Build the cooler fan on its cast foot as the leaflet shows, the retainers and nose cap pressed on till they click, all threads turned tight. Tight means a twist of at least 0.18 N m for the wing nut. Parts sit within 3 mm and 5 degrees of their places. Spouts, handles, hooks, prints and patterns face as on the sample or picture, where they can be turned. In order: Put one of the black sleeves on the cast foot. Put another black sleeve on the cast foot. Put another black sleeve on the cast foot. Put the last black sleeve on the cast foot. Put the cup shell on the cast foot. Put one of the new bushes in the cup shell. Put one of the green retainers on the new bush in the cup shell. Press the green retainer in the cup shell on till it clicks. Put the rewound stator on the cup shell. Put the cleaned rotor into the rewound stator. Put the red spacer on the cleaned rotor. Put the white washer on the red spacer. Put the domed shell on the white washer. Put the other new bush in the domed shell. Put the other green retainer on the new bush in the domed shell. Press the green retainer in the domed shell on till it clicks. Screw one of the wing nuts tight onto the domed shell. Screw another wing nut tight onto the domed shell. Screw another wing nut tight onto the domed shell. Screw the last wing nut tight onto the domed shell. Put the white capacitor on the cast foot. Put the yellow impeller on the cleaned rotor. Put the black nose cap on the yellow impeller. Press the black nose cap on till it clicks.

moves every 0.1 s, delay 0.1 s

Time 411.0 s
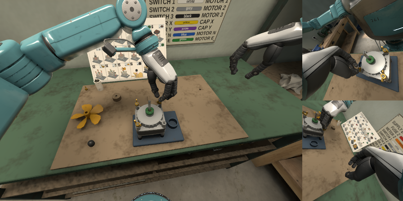C548 R569553328500600500429500571024t515528625i523566626m506567626e626526256 L504567316499600500408499540005t515463624i523444625m506442626e417534303 E500548

L500499499500445499500e473473487
L500499499500449499500
L500500499500451499500
L501500499500451499500
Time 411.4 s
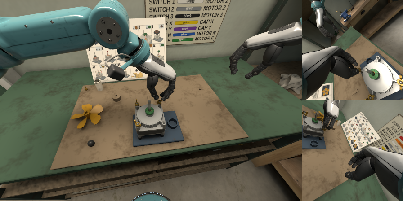C548 R569553328500600500429500571024t515528625i523566626m506567626e626526256 L504567315499600500406499465007t515464624i524442626m506442626e410522298 E500548

L501500500500448500500e521483502
L501500500500444500500
L501500500500441499500
L501500500501439500500e553471498
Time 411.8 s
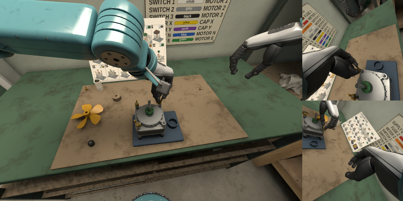C548 R569553328500600500429500571024t515528625i523566626m506567626e626526256 L504567315500600499456499410007t515464624i524442626m506442626e422515299 E500548

L501500500500437500500e560473494
L501499500500437500500
L500500500500448501500e545500498
L500500499500472501500
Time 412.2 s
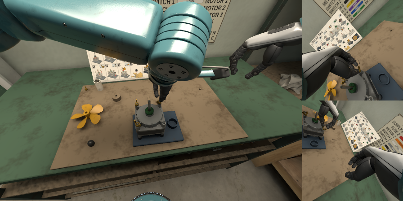C548 R569553328500600500429500571024t515528625i523566626m506567626e625526257 L504567316501600500541499409007t515464624i524442626m506442626e444508297 E500548

hold
hold
L500500500
L500501500500500500500
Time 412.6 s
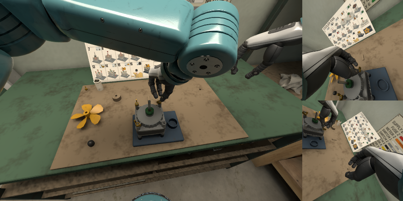C548 R569553328500600500429500571024t515528625i523566626m506567626e626526256 L504567315500600500554500416007t515464624i524442626m506442626e446508297 E500548

L500508500500498500500
L500516500
L500514501500519500500e487501502
L500506501500544500500e464498502
